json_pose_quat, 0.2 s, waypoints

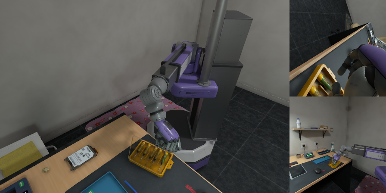R 214 671 43, 20 37 -91, -88 47 0, 1, tips 18 32 104, 18 64 106, 7 34 80, -8 30 72, -18 31 64. Camera 283 1109 625, 3 -81 -58, -100 -4 1
{"arm": {"position": [0.214, 0.671, 0.043], "rotation": [0.184, -0.502, 0.838, 0.110], "gripper": 0.001, "thumb": [0.018, 0.032, 0.104], "index": [0.018, 0.064, 0.106], "middle": [0.007, 0.034, 0.080], "ring": [-0.008, 0.030, 0.072], "little": [-0.018, 0.031, 0.064]}}

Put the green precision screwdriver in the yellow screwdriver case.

{"arm": {"position": [0.217, 0.648, 0.082], "rotation": [0.184, -0.502, 0.838, 0.113], "thumb": [0.018, 0.033, 0.104], "index": [0.018, 0.063, 0.105], "middle": [0.006, 0.035, 0.085], "ring": [-0.009, 0.031, 0.075], "little": [-0.018, 0.032, 0.067]}}
